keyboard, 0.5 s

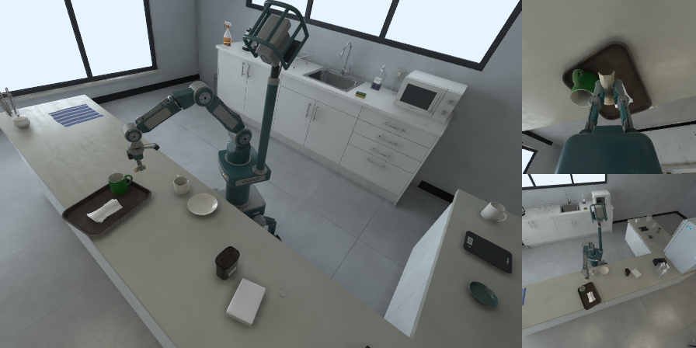R -498 867 1009, 1 100 -1, 57 -1 -82, 10. Base. Camera 1052, 8 64 77, 99 -12 0

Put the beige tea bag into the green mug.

> a92 f24 w14 e7 x1
